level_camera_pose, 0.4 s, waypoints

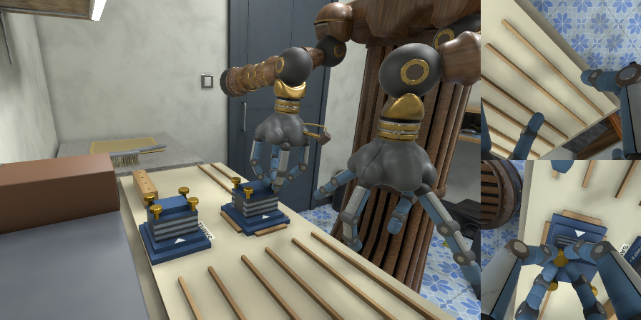R 95 265 652, -9 100 2, -100 -9 0, 20, tips 0 -20 177, 20 0 178, 1 20 177, -19 0 177. L 256 276 435, 0 100 0, 87 0 49, 88, tips 0 54 179, 146 0 158, 0 -54 179, -146 0 157. Camera 391, 1 31 95, 100 -2 0
R524566413491600502400491500020t500500500i500500500m500500500r500500500 L564569359500600500587500549088t500500500i500500500m500500500r500500500

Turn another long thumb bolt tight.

R524566413490599503431491572005t500507497i488499494m500489495r513497493 Lt500501500i501500500r500500501
